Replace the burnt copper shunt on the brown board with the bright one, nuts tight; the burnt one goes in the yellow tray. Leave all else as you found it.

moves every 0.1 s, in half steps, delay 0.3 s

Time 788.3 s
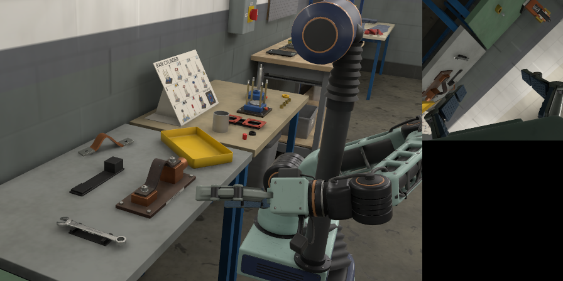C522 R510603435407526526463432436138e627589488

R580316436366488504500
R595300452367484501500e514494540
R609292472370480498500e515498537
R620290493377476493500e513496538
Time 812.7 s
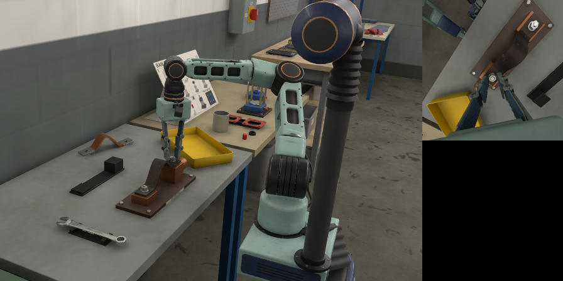C522 R479655595500600500413500451025e566590603

R500500500500606500500e504452466
R500500500500612500500
R500500500500612500500
R500500500500612500500e497452456
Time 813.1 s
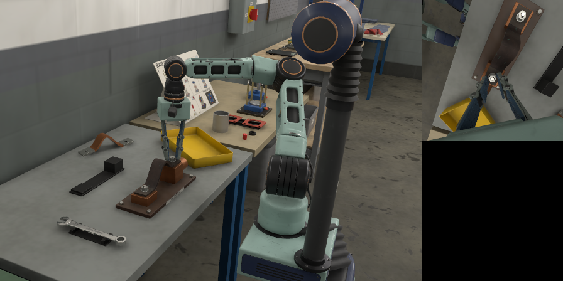C522 R479655595500600500400500493025e567583598

R500500500500612500500
R500500500500612500500e490454452
R500498500500612500500
R500498500500612500500e484458448
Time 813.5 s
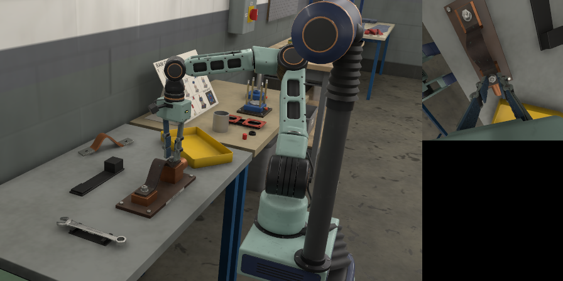C522 R479655595500600500427500569025e566572588

R500498500500612500500
R500500500500610500500e479466448
R500500500500612500500
R500500500500612500500e477474453
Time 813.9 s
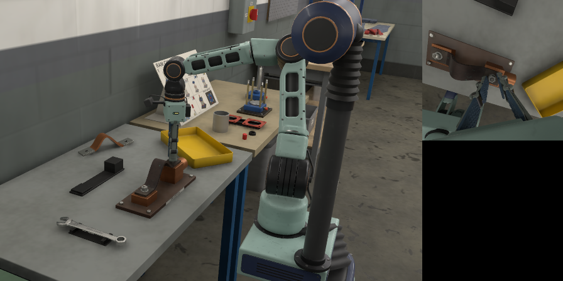C522 R479655595500600500503500600025e562563576

R500500500499612498500
R500500500499610498500
R500500500500612500500e481484462
R499500498502612499500
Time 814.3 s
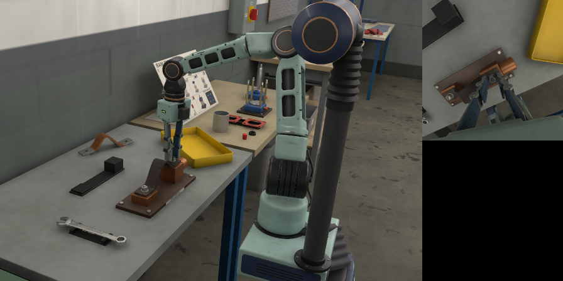C522 R480655595500600500570500572025e558558568

R500500500502610499500
R500498500500604500500e487492477
R500500500500564500500
hold
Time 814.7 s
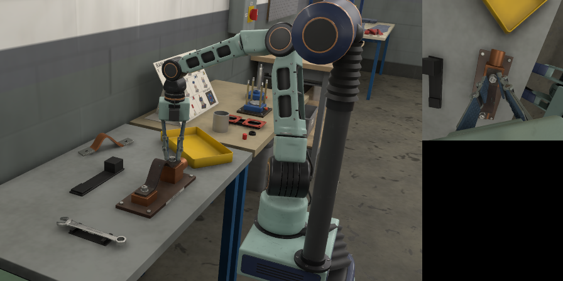C522 R479655595500600500599500486025e552554558

R500500500
R502498499500500500484
R500500500
hold
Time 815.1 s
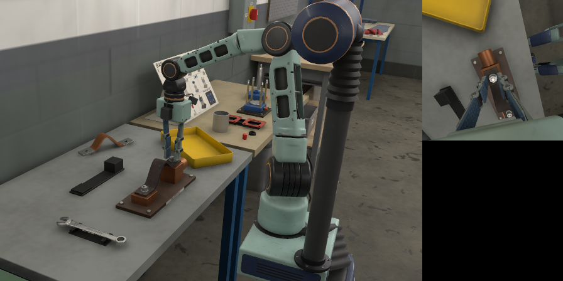C522 R479655595500600500586500449025e552553557

hold
hold
hold
hold
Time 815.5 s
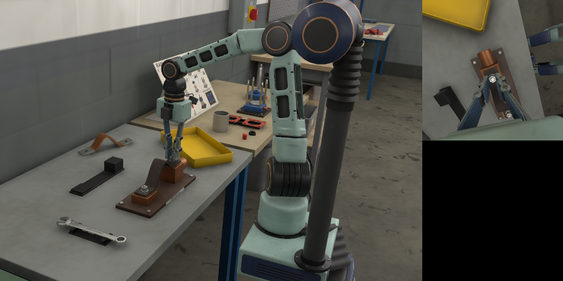C522 R480655595500600500586500449016e552553557

hold
R498500501501454502500
R498500501501406502500e514506520
R499500503500388500500
R499500503498388501500
R499500503499388503500e521516537
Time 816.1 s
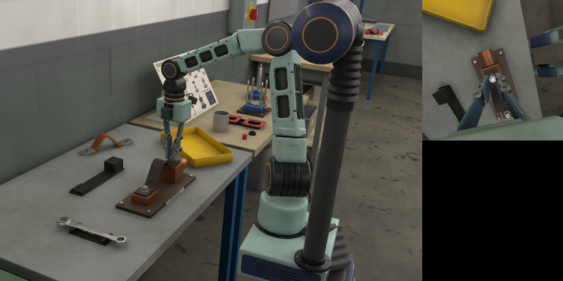C522 R480655595500600500592500460016e552553557

R499500503499388503500
R499500503501388502500e525522546
R499500503500388500500
R499500503500386500500
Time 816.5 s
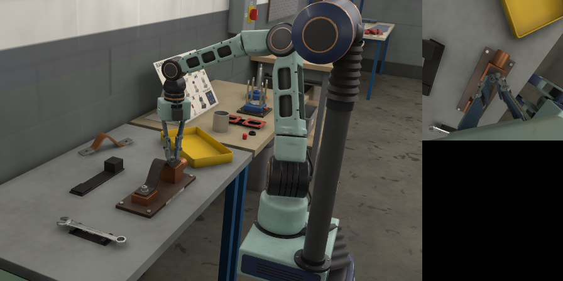C522 R480655595500600500591500541016e556556564

R499500503499388503500e526536554
R499500503499386503500
R499500503498386501500e521544558
R499500503500388500500
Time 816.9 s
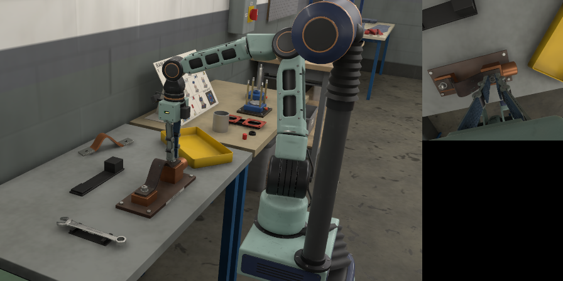C522 R480655595501600500531500595016e561561573

R499500503501388502500e515550554
R499500503501390502500
R499500503498388501500
R499500503498388501500e506554547
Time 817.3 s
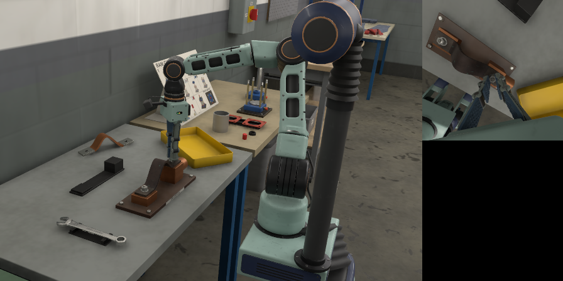C522 R480655595501600500449500586016e565569585

R499500503501388502500
R499500503501386502500e501556540
R499500503501396502500
R499500503498434501500
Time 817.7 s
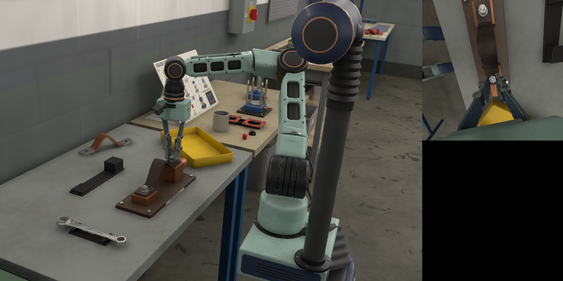C522 R480655595501600500402501520016e567580595

R499500503500476500515
R499500503500496500509
hold
hold
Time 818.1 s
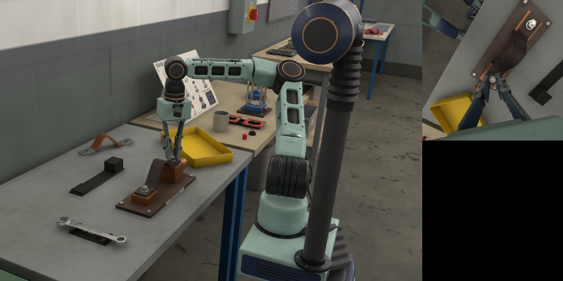C522 R480654595500600500412500453016e566589602

R500500500500508500500
R500500500500546500500
R500500500500588500500e505462474
R502500499500608500500
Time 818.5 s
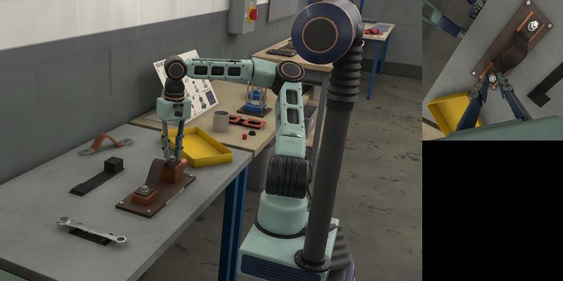C522 R479654595500600500413500452025e566589602

R502500499500610500500e502450462
R500498500502612499500
R500498500500612500500e494452457
R500500500500612500500
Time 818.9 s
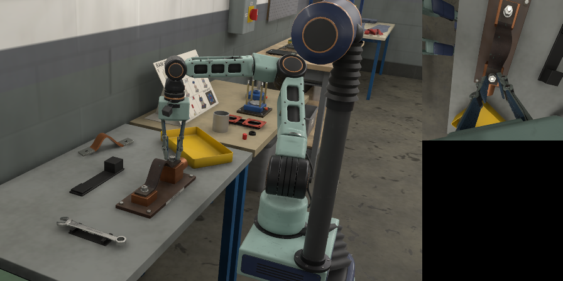C522 R479655595500600500400500503025e567583597

R500500500500610500500
R497498499500612500500e486456449
R500498500500612500500
R500500500500612500500
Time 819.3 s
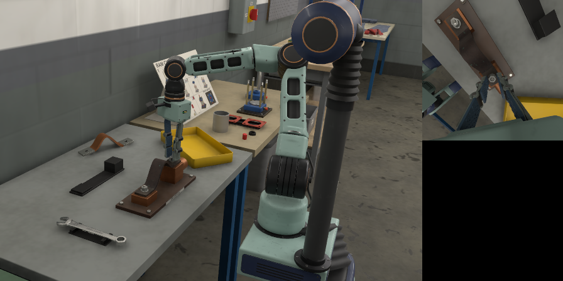C522 R480655595500600500443500582025e565569585

R499500498500612500500e480466450
R500500500500610500500
R501500502500610500500
R499500498500612500500e476476456
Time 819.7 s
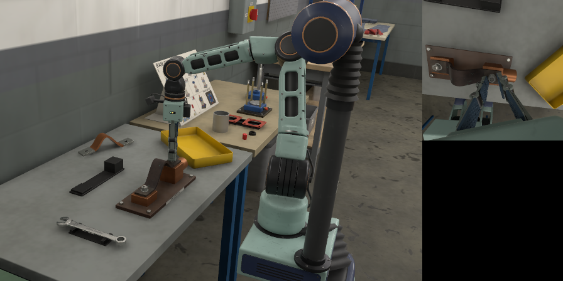C522 R479654595500600500525500597025e561561573

R499500498500612500500
R501500502500612500500
R500498500500610500500e482490471
R500500500499610498500
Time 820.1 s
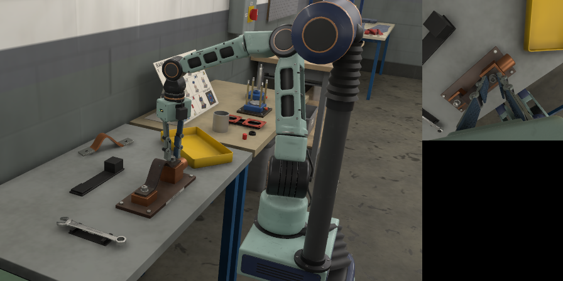C522 R479654595500600500583500556025e557556566

R500500500499604498500
R499500498500564500500
R500500500
hold
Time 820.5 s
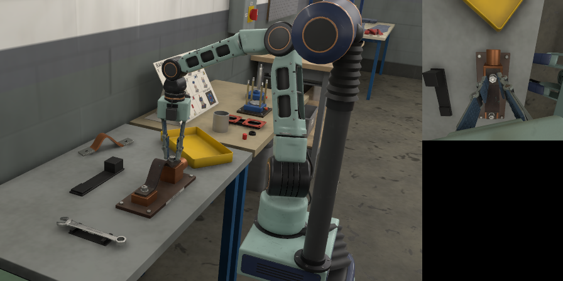C522 R480654595500600500597500476025e553554559

R500500500502500499484
R500500500
hold
hold
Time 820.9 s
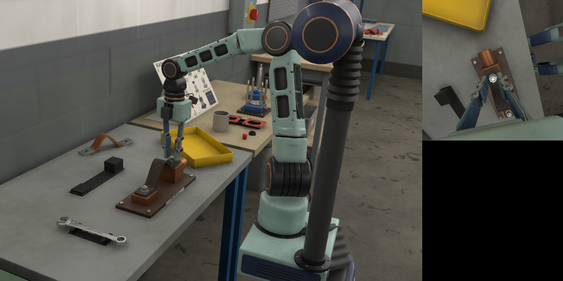C522 R479654595500600500586500449025e551553557

hold
hold
R498500501500492500500
R498500501500452500500e510504515
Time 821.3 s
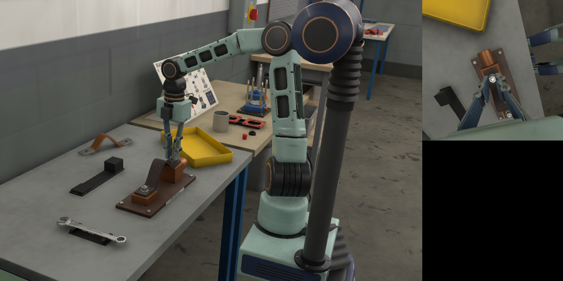C522 R480654595500600500586500449016e551553556

R498500501498412501500
R499500503498392501500
R499500503499386503500e521512530
R498500501499386503500
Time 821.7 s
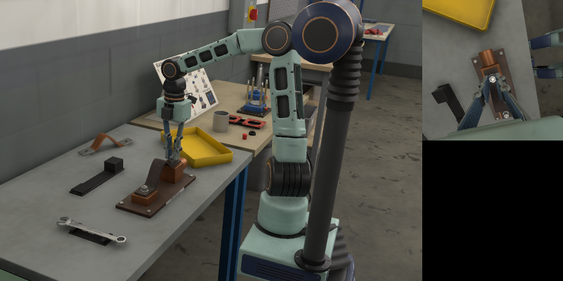C522 R480654595500600500596500470016e553554559

R498500501499386503500e525518542
R498500501501388502500
R499500503501388502500e526526550
R499500503498386501500
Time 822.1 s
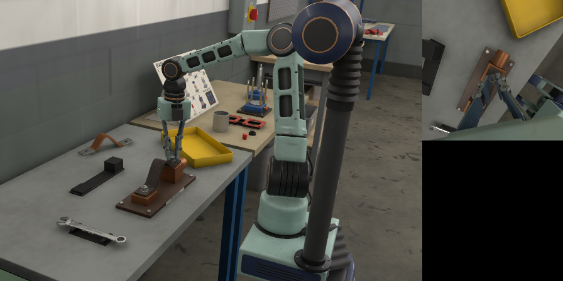C522 R480654595500600500586500551016e557556566

R499500503498388501500
R499500503501388502500e524540555
R499498503501388502500
R499498503498388501500
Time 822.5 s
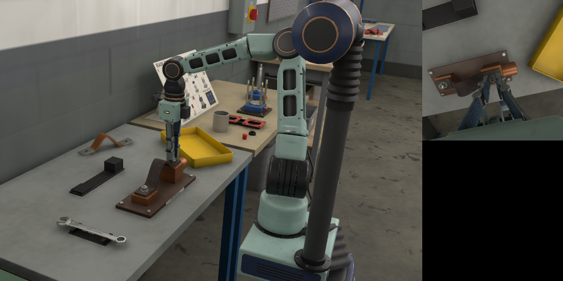C522 R480654595500600500519500598016e562562576

R499498503498386501500e515550554
R499498503499388503500
R499498503501390502500e511552549
R499498503501388502500
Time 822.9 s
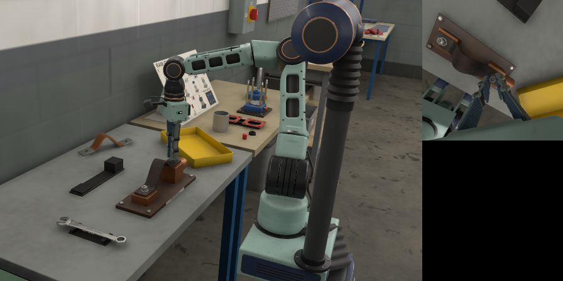C522 R480654595501600500440500580016e565572588

R499498503500388500500
R499498503500386500500e501554540
R499500503499394503500
R499500503499434503500
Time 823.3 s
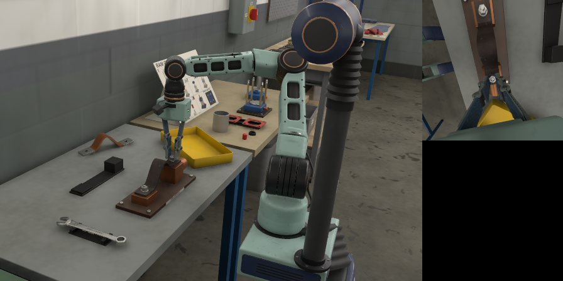C522 R480654595500600500402500521016e567580595

R499500503500478500514
R499500503500496500509
hold
hold
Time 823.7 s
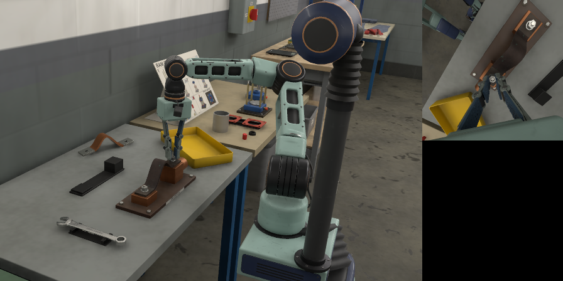C522 R480654595500600500412500453016e566589602

hold
hold
R500500500500546500500
R500500500502592499500e504458473
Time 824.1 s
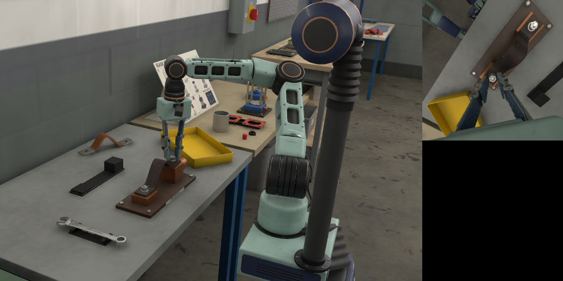C522 R479654595500600500413500451025e566590602

R502498499502610499500
R500500500500612500500
R500500500500610500500e499454460
R500498500500612500500
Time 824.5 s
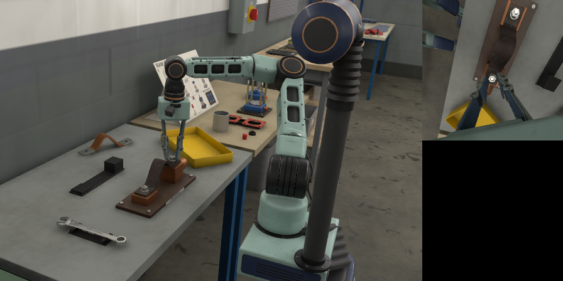C522 R479654595500600500400500504025e567582597

R500498500500612500500
R500498500500612500500e490454452
R500500500500610500500
R500500500500612500500
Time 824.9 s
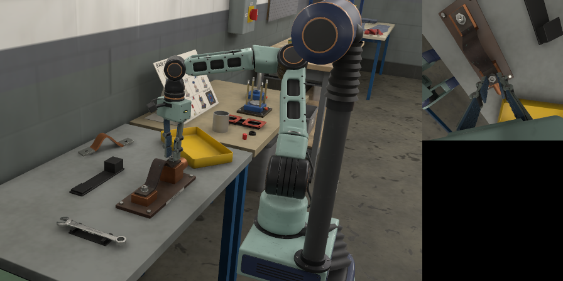C522 R480654595500600500436500577025e565571587

R499500498500612500500e481462447
R500500500500612500500
R500500500500612500500e479470452
R500498500500610500500
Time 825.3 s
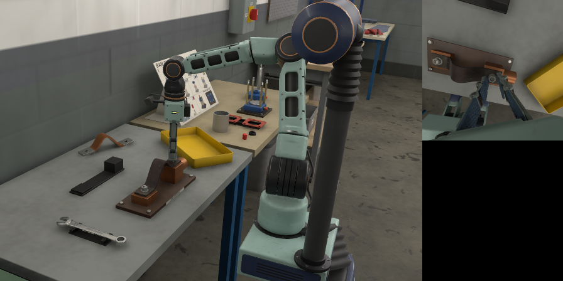C522 R480654595500600500504500600025e563564579

R500500500500612500500
R500500500500612500500e477482459
R500500500500612500500
R501500502500610500500
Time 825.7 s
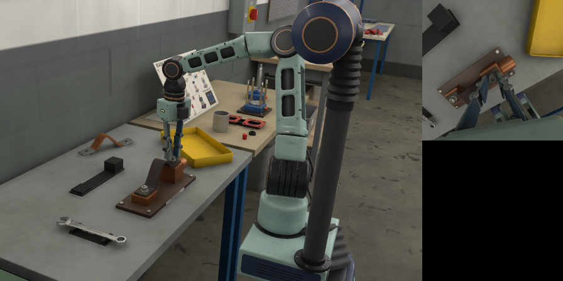C522 R480654595500600500583500556025e557556565

R500500500499610498500e483490474
R500500500499604498500
R500500500502566499500
hold
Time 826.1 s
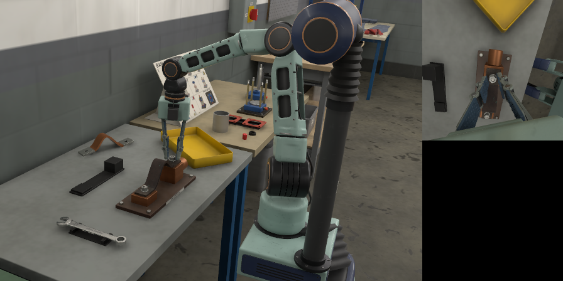C522 R479654595500600500597500476025e553554558

R500500500500502500500
R501500502500500500484
hold
hold
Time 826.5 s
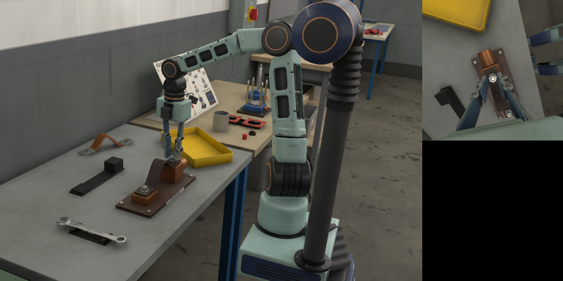C522 R480654595500600500586500449025e551553556

R498500501
hold
hold
R498500501500492500500
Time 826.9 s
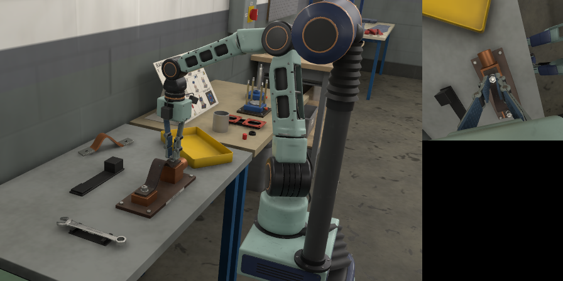C522 R480654595500600500586500449016e552553556

R498500501500454500500e509504516
R498500501500412500500
R498500501498390501500
R498500501498386501500e520514533
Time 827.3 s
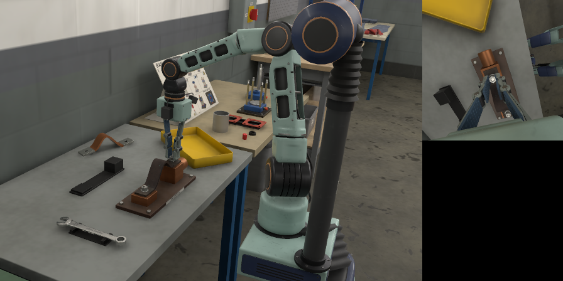C522 R480654595500600500589500454016e552553556

R498500501498386501500
R500500500499386503500e525518542
R500500500499386503500
R500500500498388501500e526526550
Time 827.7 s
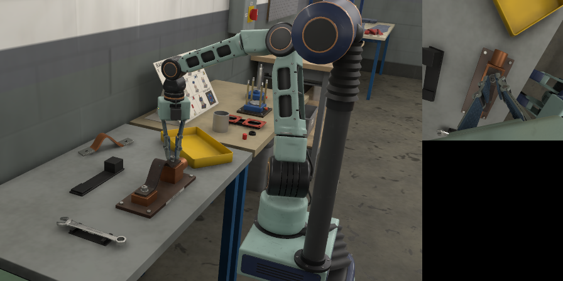C522 R480654595501600500591499541016e556556564

R500500500500388500500
R501500502498390501500e524536555
R501500502498388501500
R501500502498388501500e520542556
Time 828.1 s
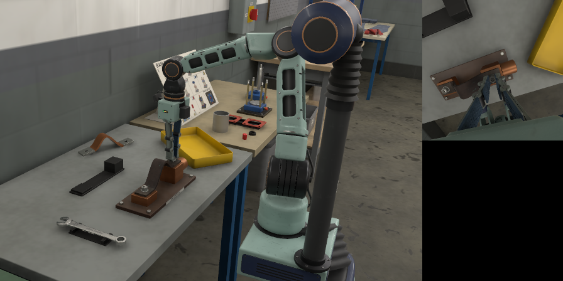C522 R479654595500600500530500595016e561560573

R501500502500388500500
R501500502500390500500e515548554
R501498502501388502500
R501498504499388503500
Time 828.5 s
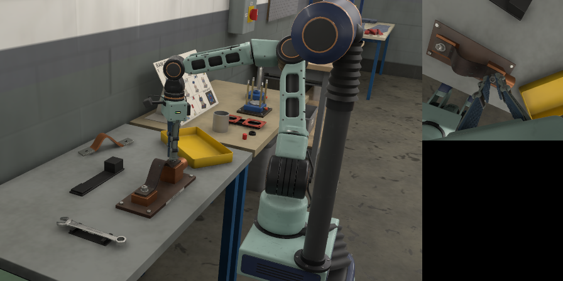C522 R479654595500600500449500586016e565569585

R500498504500388500500e505554545
R500500504500388500500
R500500504500388500500
R500498504501396502500e499548535
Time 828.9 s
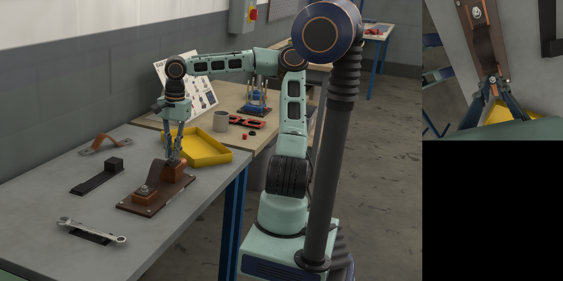C522 R480654595500600500405500530016e567577593

R499492503501434502500
R499484503500476500500
R499478503
R499480503
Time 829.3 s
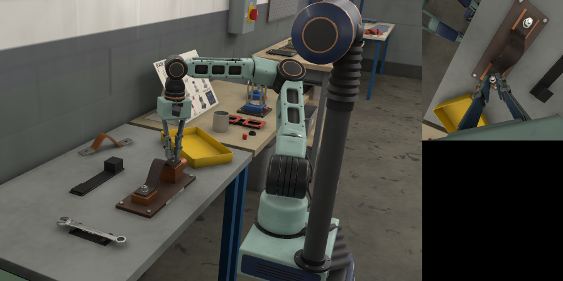C522 R480654595500600500411500454016e567588601

R502488499
hold
hold
hold
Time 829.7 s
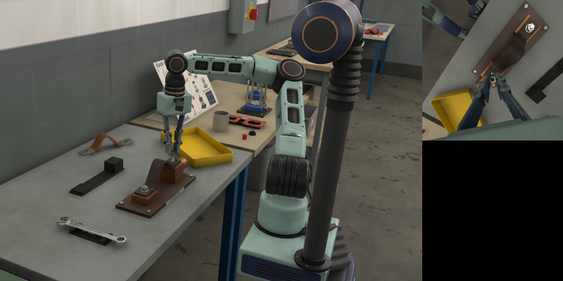C522 R479650595500600500413500451016e566588602

R483498507500506500500
R465498514500512500500
R441502524500520500500
R424508530500526500500e427506501
R422532531503530501500e427518505
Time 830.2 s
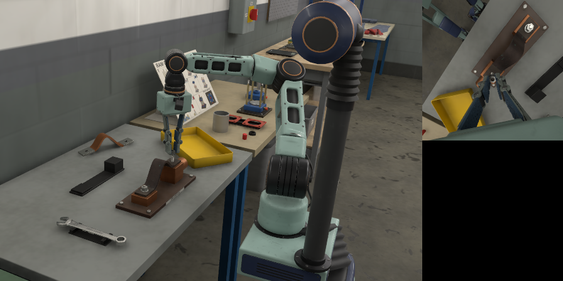C522 R478649596500600500412500452016e565588601

R432558529503532501500
R452578521503530501500
R473588513501528502500
R489574504501522502500e494526513
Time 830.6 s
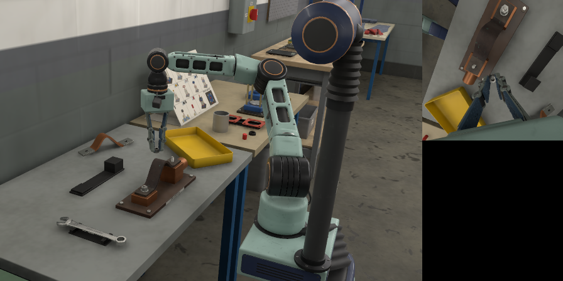C522 R464652602501600499405501469016e550589602

R496554501501516502500e500522511
R497538499501510502500e501516508
R500526500
R502514499
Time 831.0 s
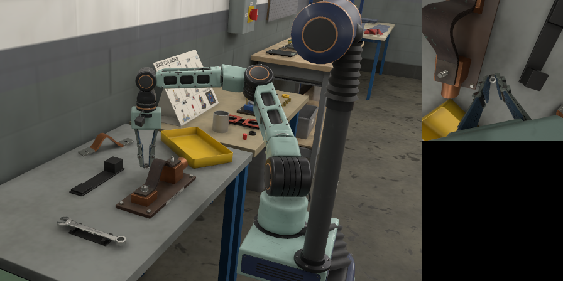C522 R457669605501600500401501488016e544595604

R500504500500500500515
R500502500500500500513
hold
hold
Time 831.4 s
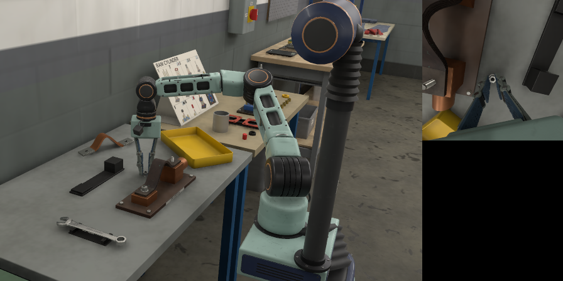C522 R457675605500600500400500493016e544598605

hold
hold
R499480498
R501458497500506500500
R501430491500518500503
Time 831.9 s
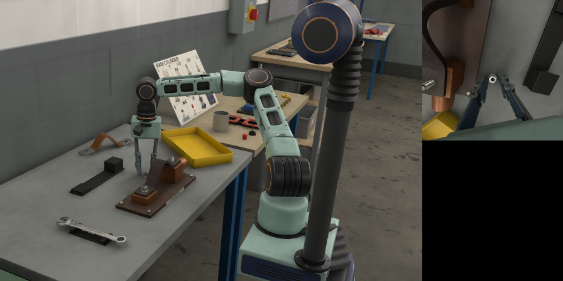C522 R457675605500600500400500493029e544598605

R502414484500530500500e501456476
R505406468500536500500e501450470
R507408452499538498500e503446464
R506420435499538498500e503446460
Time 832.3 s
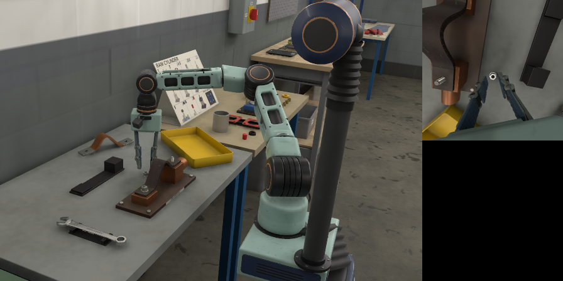C522 R457666604500600500400500499030e544593603

R508434422499538498500e505446457
R511454409499538498500e506450457
R512470400500538500500e506454457
R511492399500538500500
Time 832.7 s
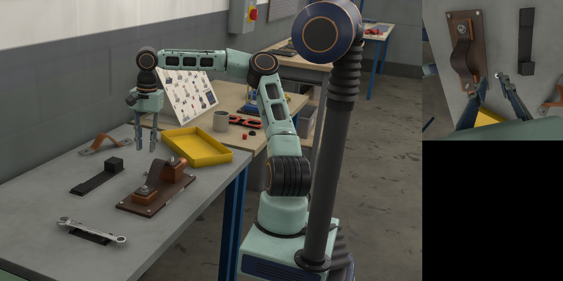C522 R458645592500600500405500530032e546579593

R512510400497538499500
R511536409497538499500
R509556425498536501500
R505558453498528501500
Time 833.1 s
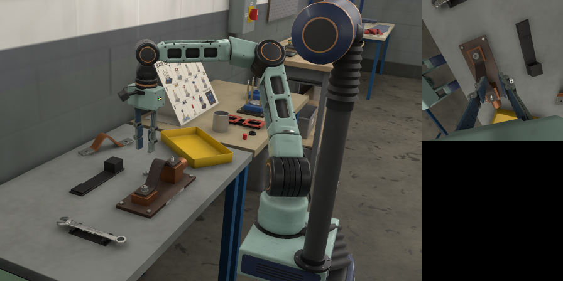C522 R460641571500600501417499556032e547569583

R502546478498524501500e490498496
R499526492498548501500e494490485
R501508497500576500500e500476463
R502500499500590500500
